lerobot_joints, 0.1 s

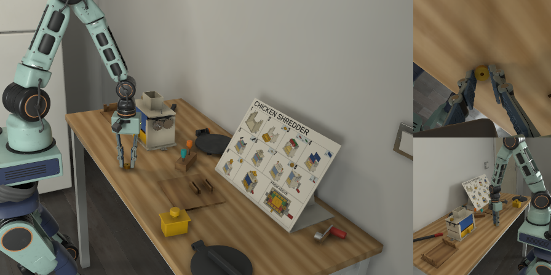R joints -19 21 -25 139 22 23 -84, 344 -23 30, 0 -1 -100, 86 -50 0, 26. Torso joints 381. Base. Camera -181 -1383 827, 48 77 -43, 86 -50 7
{"j1.pos": -19.3, "j2.pos": 21.5, "j3.pos": -25.0, "j4.pos": 138.6, "j5.pos": 21.9, "j6.pos": 23.2, "j7.pos": -84.2, "grip.pos": 19, "t1.pos": 380.6, "forward.pos": 0.0, "left.pos": 0.0, "turn_left.pos": 0.0}

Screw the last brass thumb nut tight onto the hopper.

{"j1.pos": -19.8, "j2.pos": 20.9, "j3.pos": -25.5, "j4.pos": 138.6, "j5.pos": 21.2, "j6.pos": 23.8, "j7.pos": -83.6, "grip.pos": 0, "t1.pos": 380.7, "forward.pos": 0.1, "left.pos": 0.0, "turn_left.pos": 0.0}
